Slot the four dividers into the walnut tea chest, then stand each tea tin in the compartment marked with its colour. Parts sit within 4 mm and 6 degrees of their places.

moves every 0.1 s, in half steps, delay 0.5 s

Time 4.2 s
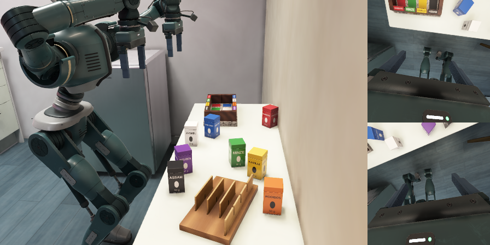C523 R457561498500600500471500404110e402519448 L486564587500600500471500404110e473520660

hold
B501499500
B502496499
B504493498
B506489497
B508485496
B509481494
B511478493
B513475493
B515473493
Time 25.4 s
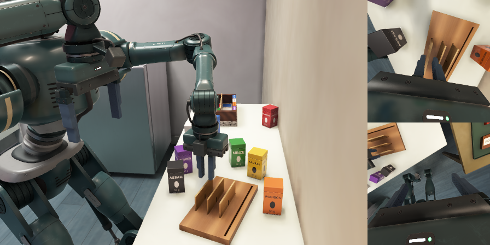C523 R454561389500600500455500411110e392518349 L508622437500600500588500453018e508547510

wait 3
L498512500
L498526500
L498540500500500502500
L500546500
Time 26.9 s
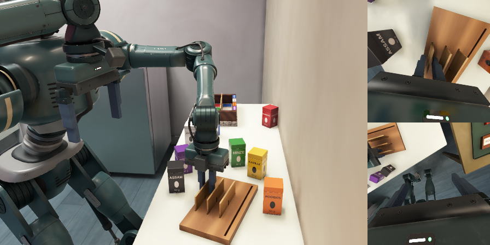C523 R454561389500600500455500411110e392518349 L508634438499600500588501453009e508554508

L500484500
L501466504
L504452526500492500500
L507444552500484500500
L512448580500474500500e503460586
L517456601500468500500e497468604
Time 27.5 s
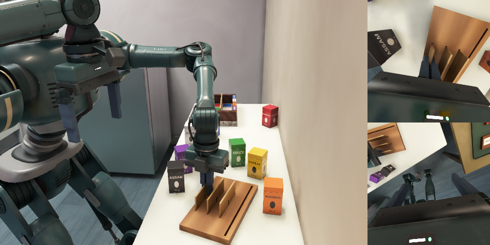C523 R454561389500600500455500411110e392518349 L508633438499600500588500453003e508553508

L519466611500466500500e489476612
L518472615502464501500
L518476615502464501500
L519478617500462500500
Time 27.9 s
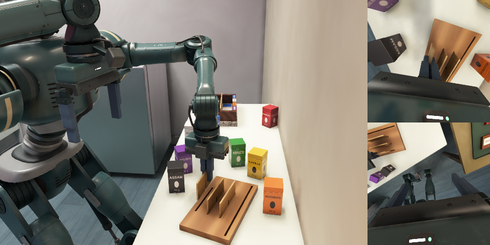C523 R454561389500600500455500411110e392518349 L509623446500600500592500461003e509546521

L519482617500464500500
L519482617502464501500
L518484615502464501500
L519486617502462500500
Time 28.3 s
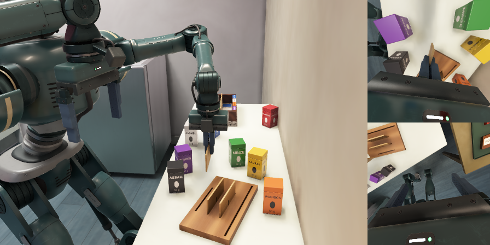C523 R454561389500600500455500411110e392518349 L513616470500600500599500486003e504542545

L519486617502462500500
L520488614500464500500
L521490616500464500500
L519490617502464500500
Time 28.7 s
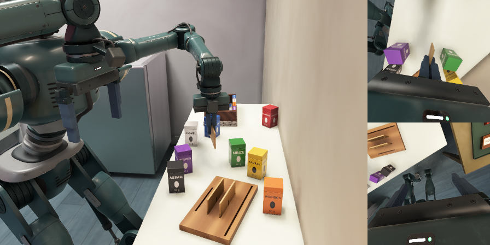C523 R454561389500600500455500411110e392518349 L517611495500600499599500514003e492545568

L519490617502464501500
L519490617502462500500
L519494617502462500500e446526524
L519494617500464500500e453526520
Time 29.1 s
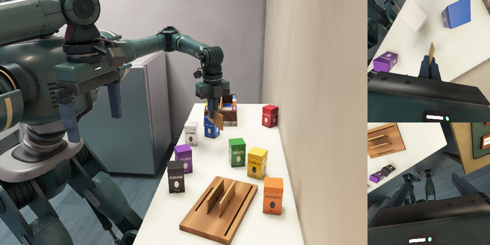C523 R454561389500600500455500411110e392518349 L521608524500600499590500544003e476550584

L519494617500464500500e464520513
L519496617502464500500e473516509
L519498617502464500500
L519500617502462500500
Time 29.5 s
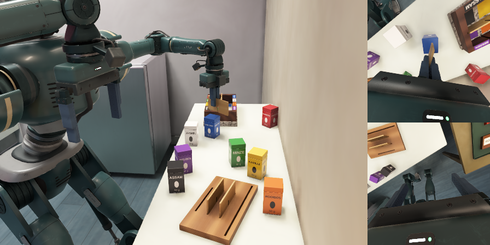C523 R454561389500600500455500411110e392518349 L525607549500600500573500568003e462555591

L519502617502462500500
L520504614502464500500
L520508613502464500500
L518512605502466500500
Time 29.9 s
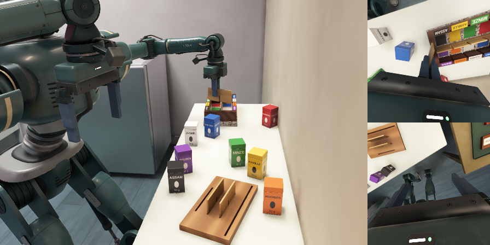C523 R454561389500600500455500411110e392518349 L528606575500600499552501585003e456559594

L515516575502476500500
L511518543502488500500
L507512519
L503504505502498500500
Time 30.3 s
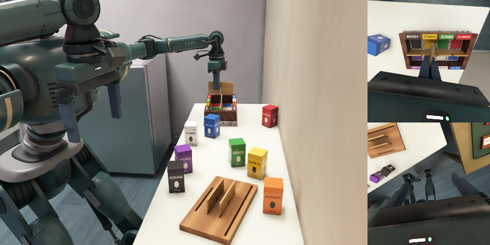C523 R454561389500600500455500411110e392518349 L531606597500600499530501595003e457557593

hold
hold
hold
hold
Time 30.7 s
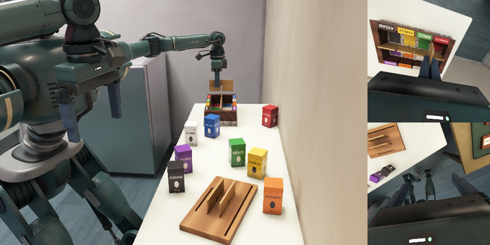C523 R454561389500600500455500411110e392518349 L534610611500600499515501599003e461555592

hold
L500500498
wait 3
L500518498e498508499
L500534498500500498500
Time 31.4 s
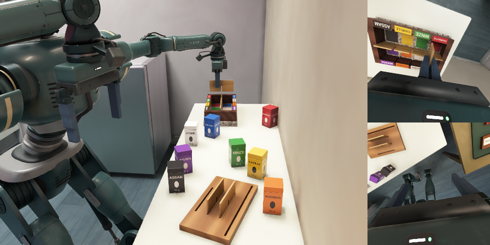C523 R454561389500600500455500411110e392518349 L534610612500600500514500599003e461555592

L500536500
L498530500
L500524500
L500520500
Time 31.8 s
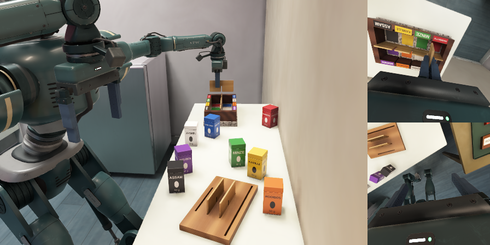C523 R454561389500600500455500411110e392518349 L534612611500600500514500599003e461556592

L500512500
hold
hold
L500512500
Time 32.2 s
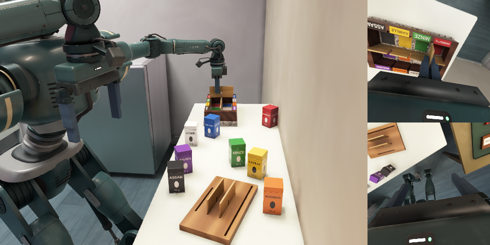C523 R454561389500600500455500411110e392518349 L534619611501600500514500599003e461557592

L500526500
L500534500
L500538502
L500536502
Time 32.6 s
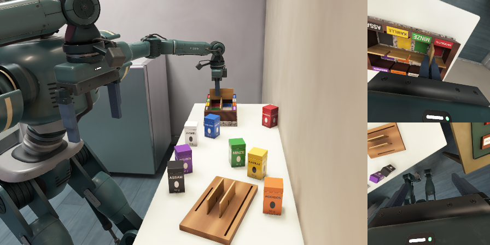C523 R454561389500600500455500411110e392518349 L534620611501600500514500599003e461557592

L500530500
L500518500
hold
hold
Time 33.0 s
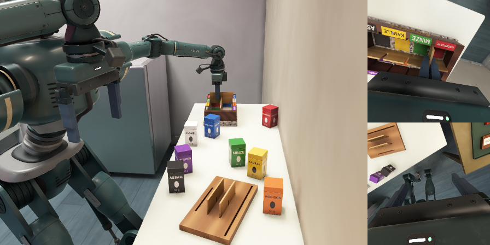C523 R454561389500600500455500411110e392518349 L534627611501600500514500599003e463556591

L500504500500500500515
L500502500
hold
L500496500
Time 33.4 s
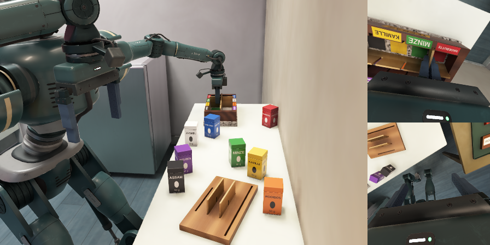C523 R454561389500600500455500411110e392518349 L534630611501600500514500599003e464556591

hold
hold
hold
hold
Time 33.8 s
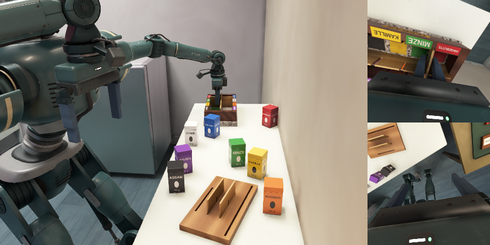C523 R454561389500600500455500411110e392518349 L534630611501600500514500599018e464556591

L500484500
L500466500
L498452492500502500500
L497450480500506500500
L495460448500516500500
L491472416500526502500
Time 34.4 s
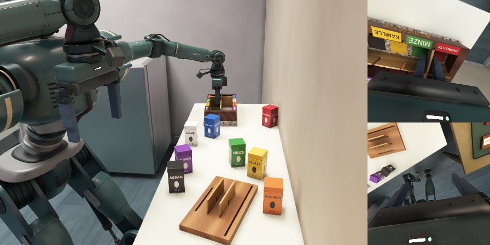C523 R454561389500600500455500411110e392518349 L534629611501600500514500599018e463556591

L488482396500534502500e483508506
L487488390500536500500e486512503
L488492386498536500500
L487494384498534500500
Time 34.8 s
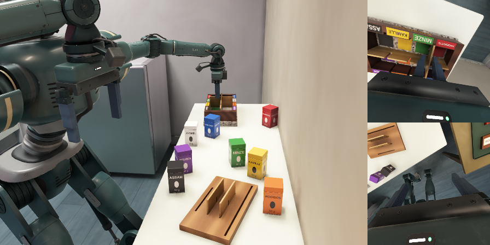C523 R454561389500600500455500411110e392518349 L533619606501600500520500598018e459557593

L487496384499536502500
L487496384498536500500
L488498386500536500500
L488498386500534500500
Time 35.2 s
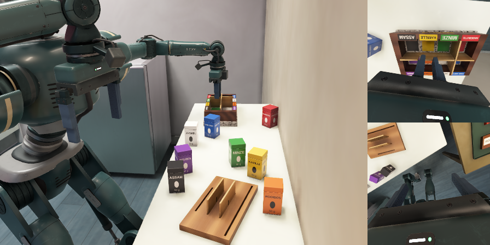C523 R454561389500600500455500411110e392518349 L531616585501600501541499591018e456558594

L488500386499534502500
L488500386499536502500
L487500384498536500500
L487500384498536500500
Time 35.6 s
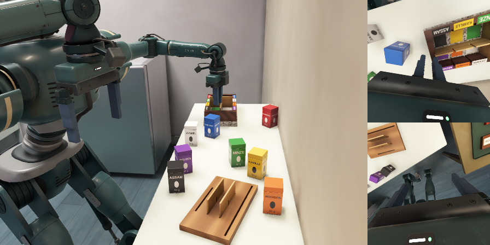C523 R454561389500600500455500411110e392518349 L528615557501600501567499574018e462555592

L486502386498536500500e565476447
L488502386500534500500e569472437
L488502386500534498500e568472427
L486502386498536500500e564482424
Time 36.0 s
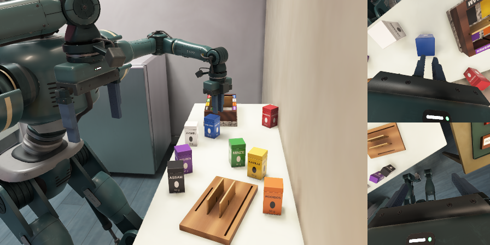C523 R454561389500600500455500411110e392518349 L526615535500600500582500557018e474551585

L487502384498536500500e561484415
L488506386498536500500e557488405
L486506388500534500500e548488403
L486504386498534500500
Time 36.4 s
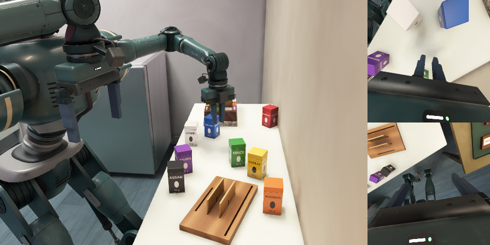C523 R454561389500600500455500411110e392518349 L523615510500600501594500533018e489546572

L486506386498536500500
L488508386500536500500
L488508386500534498500
L486510386498534499500
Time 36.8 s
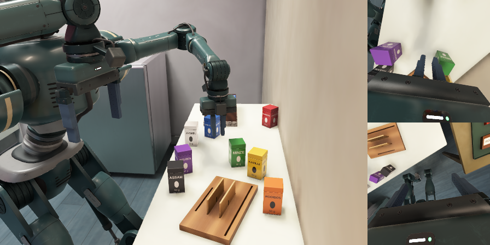C523 R454561389500600500455500411110e392518349 L521616485500600500600500506018e502543552

L485514392498534500500
L487516400498532500500
L492516426500524500500
L496514458500514498500
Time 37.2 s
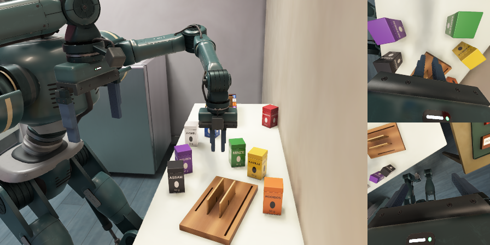C523 R454561389500600500455500411110e392518349 L518617460500600501598500480018e508543528

L500508482
hold
hold
hold
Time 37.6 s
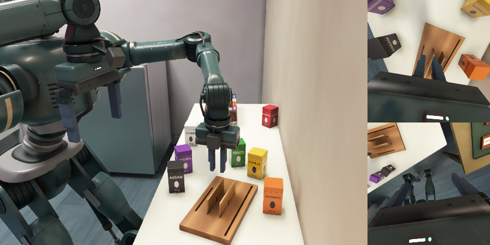C523 R454561389500600500455500411110e392518349 L515621436499600501589501455018e508548508

hold
hold
L500500502
hold
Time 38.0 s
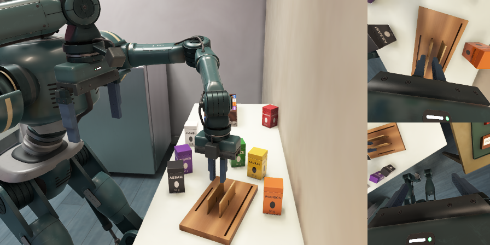C523 R454561389500600500455500411110e392518349 L515622433500600500588500453018e508548506

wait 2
L500512500
L502526500
L500540500e499512494
L500546500
L500540500
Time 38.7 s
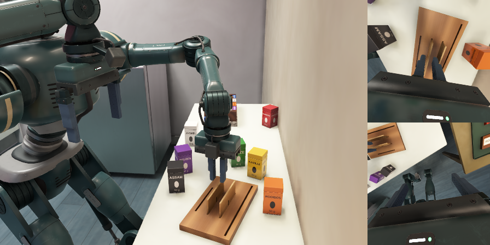C523 R454561389500600500455500411110e392518349 L515622434500600500588500453018e508548506

L500532500500500500482
L500518500
L500508500
hold
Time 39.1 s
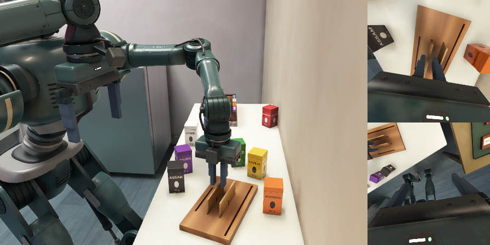C523 R454561389500600500455500411110e392518349 L515629434500600500588500453018e508551505

hold
hold
hold
L500486500
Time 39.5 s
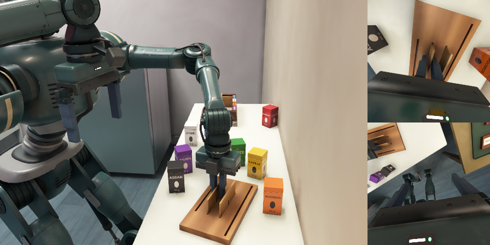C523 R454561389500600500455500411110e392518349 L516634434500600500588500453004e508554504

L501468504
L503452520500492500500
L505444544500484500500
L508446574500476502500
L511454594500470502500
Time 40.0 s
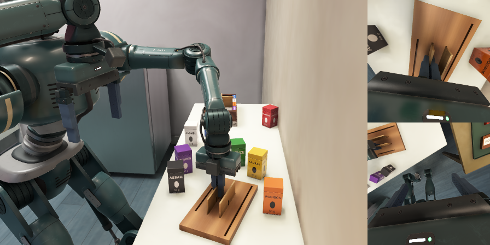C523 R454561389500600500455500411110e392518349 L516632434500600500588500453003e508553504

L512462604500466500500
L513468608502464500500
L513474610502462501500e482478601
L513476610500462502500
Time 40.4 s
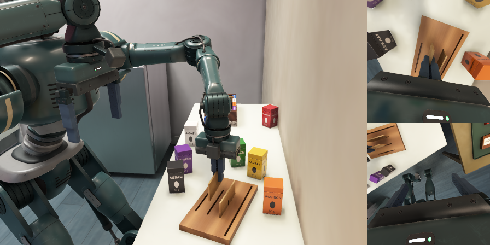C523 R454561389500600500455500411110e392518349 L516622443500600500593500463003e509547515

L513478610500464500500
L512482613502464500500
L513482610502462500500
L513482610500462502500
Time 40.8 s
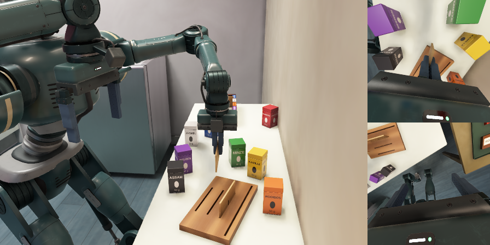C523 R454561389500600500455500411110e392518349 L519615466500600500599500489003e506542538

L514484612500464502500
L511486611502464500500
L511488611502462500500
L514488612500462500500
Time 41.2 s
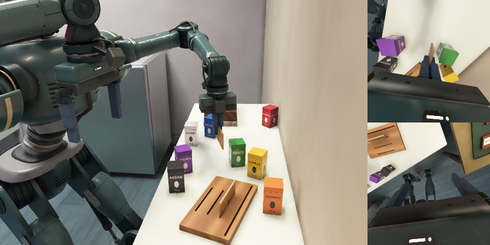C523 R454561389500600500455500411110e392518349 L521610493500600500598500521003e497542561

L514490614500462500500
L514490612502464500500
L512492613502464500500
L512494613502462501500
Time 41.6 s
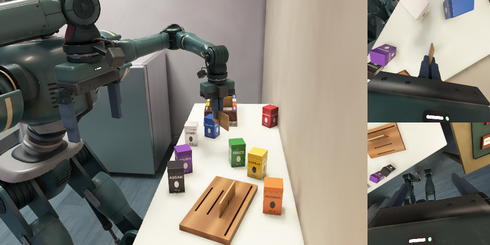C523 R454561389500600500455500411110e392518349 L524607518500600499588500548003e483547578

L511496611500462502500e453524520
L514496612500464500500e457524519
L513498610502464500500e466522513
L512500613502462500500
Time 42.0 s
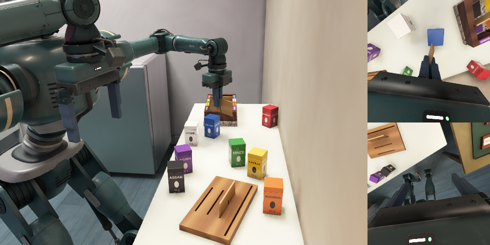C523 R454561389500600500455500411110e392518349 L526605543501600499571500570003e469553589

L512504613502462500500
L511506611502464500500
L512512606502464500500
L512518596502468500500
